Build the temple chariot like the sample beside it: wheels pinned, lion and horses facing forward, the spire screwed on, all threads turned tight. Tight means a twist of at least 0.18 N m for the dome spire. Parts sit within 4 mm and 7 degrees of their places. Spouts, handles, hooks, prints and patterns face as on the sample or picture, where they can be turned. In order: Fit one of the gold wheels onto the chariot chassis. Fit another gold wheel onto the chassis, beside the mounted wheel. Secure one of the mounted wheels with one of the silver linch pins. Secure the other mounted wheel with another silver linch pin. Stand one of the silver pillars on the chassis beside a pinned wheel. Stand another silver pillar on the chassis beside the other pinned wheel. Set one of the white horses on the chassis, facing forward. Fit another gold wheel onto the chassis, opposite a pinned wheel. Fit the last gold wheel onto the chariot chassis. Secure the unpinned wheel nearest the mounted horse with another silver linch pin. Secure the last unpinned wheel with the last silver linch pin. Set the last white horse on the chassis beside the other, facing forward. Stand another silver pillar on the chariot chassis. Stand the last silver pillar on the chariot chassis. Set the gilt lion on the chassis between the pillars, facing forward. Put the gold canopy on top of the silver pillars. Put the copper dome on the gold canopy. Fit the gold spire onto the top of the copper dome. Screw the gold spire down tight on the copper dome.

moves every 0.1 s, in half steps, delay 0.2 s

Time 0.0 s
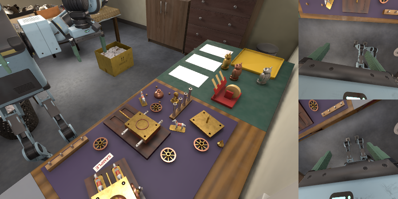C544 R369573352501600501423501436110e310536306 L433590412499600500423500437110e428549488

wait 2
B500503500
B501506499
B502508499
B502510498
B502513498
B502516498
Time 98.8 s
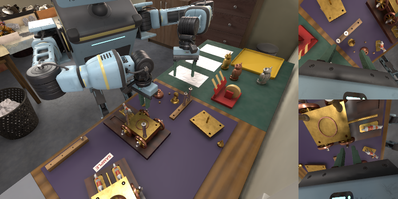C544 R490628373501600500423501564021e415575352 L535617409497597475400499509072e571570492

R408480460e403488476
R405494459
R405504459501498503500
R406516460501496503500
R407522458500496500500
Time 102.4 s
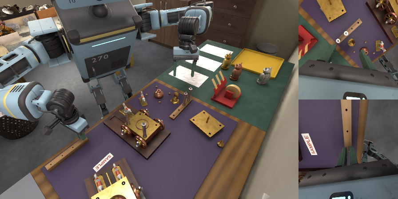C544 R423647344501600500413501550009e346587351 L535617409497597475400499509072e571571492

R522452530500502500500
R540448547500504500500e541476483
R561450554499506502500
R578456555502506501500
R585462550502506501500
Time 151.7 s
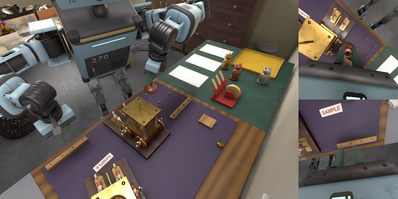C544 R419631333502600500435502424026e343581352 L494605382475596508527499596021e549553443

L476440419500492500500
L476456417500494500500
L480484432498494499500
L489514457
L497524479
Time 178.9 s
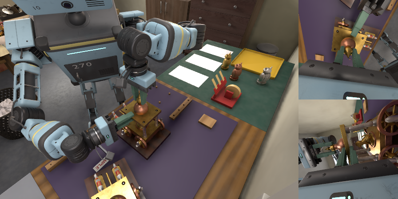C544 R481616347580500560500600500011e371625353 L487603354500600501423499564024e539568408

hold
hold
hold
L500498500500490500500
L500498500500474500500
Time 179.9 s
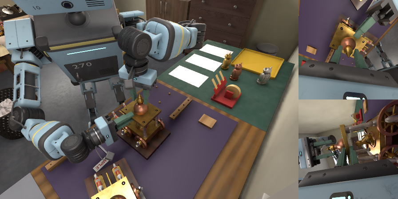C544 R481616347580500560500600500011e371625353 L487603354500600501405500532036e539567408

L500500500502394500500
L500502500500394498500e499486504
L500500500500394498500
L500498500500394500500
L500500500500394500500e501486506
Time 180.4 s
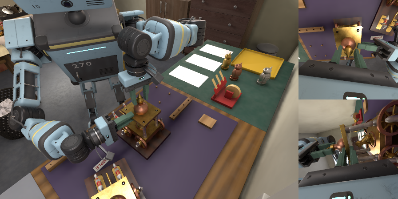C544 R481616347580500560500600500011e371624353 L488603354500600501421501439036e539564409

L500500500500394500500
L500500500500394500500
L500500498500394500500
L500500500500396500500e499482506
L500500500500396500500
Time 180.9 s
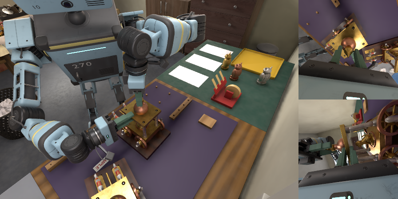C544 R481616347580500560500600500011e371624353 L487603354500600501508501400036e539561410

L500500500500394500500
L500502500500394500500
L500500500500394498500e495480505
L500498500500394498500
L500500498500394500500
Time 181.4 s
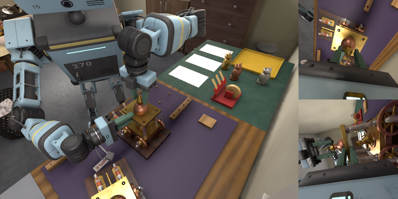C544 R481616347580500560500600500011e371624353 L487603354500600501587501451036e539557411

L500500498500394500500
L500500500500394500500e495480505
L500500500500394500500
L500500500500394500500
L500500500500396500500e493480505
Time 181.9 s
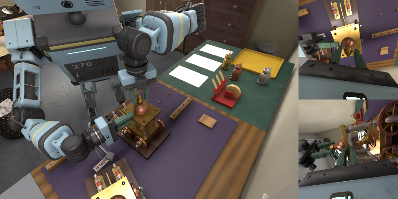C544 R481616347580500560500600500011e371624353 L488603354500600501588499547036e537552412

L498500500500396500500
L500500500500394500500
L500500500502394500500
L500500500502394500500e491478504
L500500498500394500500
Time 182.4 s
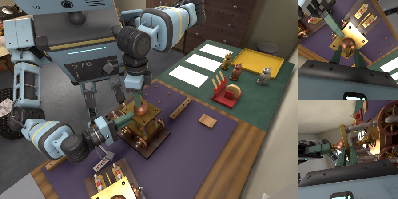C544 R481616347580500560500600500011e371624353 L487603354500600501510499600036e536547414

L500500500500418500500
L500500500500460500500
hold
hold
L500500500500502500463
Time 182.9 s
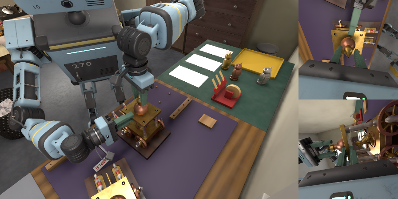C544 R481616347580500560500600500011e371624353 L487603354500600501438499578036e534543415

hold
hold
hold
L500502500500502500500
L500502500500516500500
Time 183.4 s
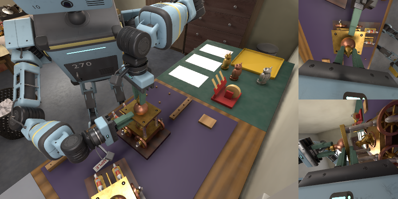C544 R481616347580500560500600500011e371624353 L487603354500600501438499578024e534543415

L500504500500536500500
L500504500500566500500
L500504500500592500500e505514495
L502502500500604500500
L502502500500606500500
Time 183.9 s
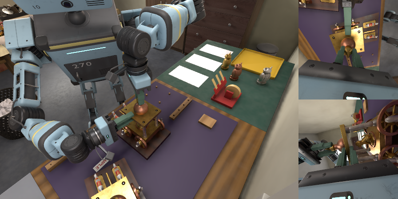C544 R481616347580500560500600500011e371624353 L487603354500600501470499595023e535545414

L502502498500606500500
L502502498500606500500
L502502498500606500500e505518495
L500502498500606500500
L500504498500606500500
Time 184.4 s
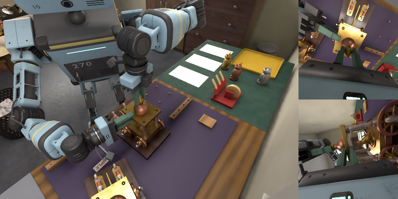C544 R481616347580500560500600500011e371624353 L487603354500600501563499578023e537550413

L500502498500606500500e505516497
L500502498500606502500
L500502498500606502500
L500502498500606502500e503514496
L500502498500606502500
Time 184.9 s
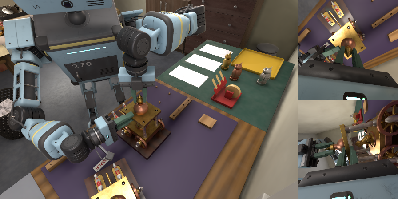C544 R481616347580500560500600500011e371624353 L487603354500600501599500490023e538555412

L500502498500604502500
L500502498500606502500
L500502498500606502500e501510496
L500502500500606502500
L500502500500606502500
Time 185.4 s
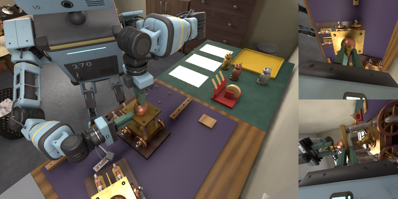C544 R481616347580500560500600500011e371624353 L488603354500600501546501411023e539559410

L500502500500606500500
L500502500500606500500e501512496
L500502500500606500500
L500502500500606500500
L500502500500606500500e500508498
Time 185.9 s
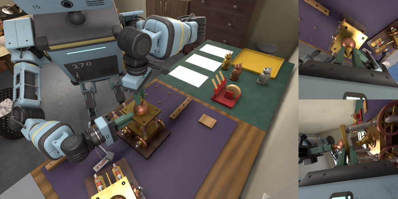C544 R481616347580500560500600500011e371624353 L488603354500600501451501413023e539562409

L500502500500606500500
L500502502500606500500
L502502500500604502500
L502502500502606502500
L502502502502606500500e500508498
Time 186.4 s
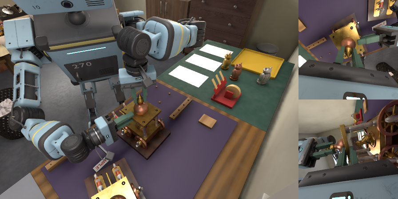C544 R481616347580500560500600500011e371624353 L487603354500600501400500493023e539565408

L502502502500600500500
L502502500500562500500
L502502500500522500500
hold
hold
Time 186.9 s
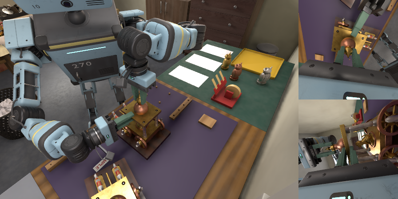C544 R481616347580500560500600500011e371624353 L487603354500600501423499564023e539568407

L502502500500500500514
hold
hold
hold
L500500500500490500500
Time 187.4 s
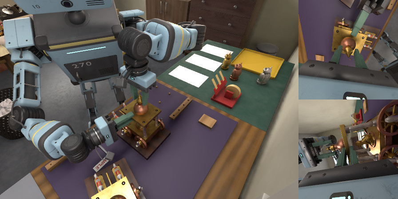C544 R481616347580500560500600500011e371624353 L488604354500600501424499565037e539568408

L500498500500474500500
L500498500500450500500
L500498500500420500500e498484502
L500500500502402498500
L500500498500396500500
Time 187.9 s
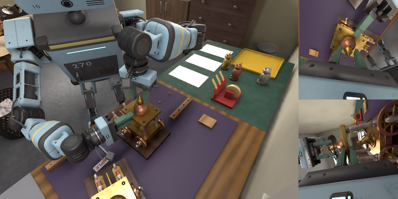C544 R481616347580500560500600500011e371624353 L487603354500600501409499541037e539568408

L500500498500394500500
L500500500500394500500
L500500500500394500500e501484506
L500500500500394500500
L500498500500394500500
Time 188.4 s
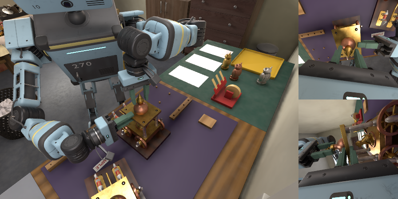C544 R481616347580500560500600500011e371624353 L487603354500600501415500448037e539565408

L500500500500396500500
L500500500500394500500e497482504
L500502500502394500500
L500500498500394500500
L500500498500394498500
